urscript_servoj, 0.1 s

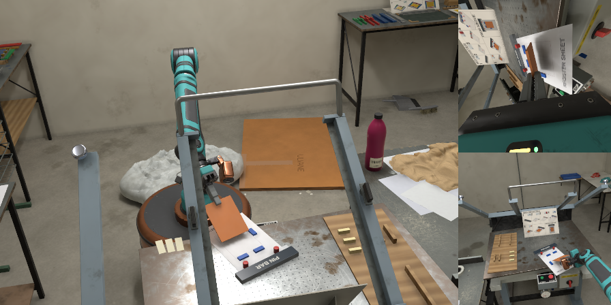R joints 37 -9 120 51 28 -155, 622 -318 100, 80 -14 -59, -58 10 -81, 3. Base. Camera 1736 -1172 1090, -67 55 -49, 66 75 -6
servoj([0.6433, -0.1634, 2.0943, 0.8958, 0.4929, -2.6978])
rq_move(248)
set_base([0.000, 0.000, 0.0000])

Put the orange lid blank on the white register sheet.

servoj([0.6424, -0.1611, 2.1026, 0.9116, 0.4854, -2.7153])
rq_move(244)
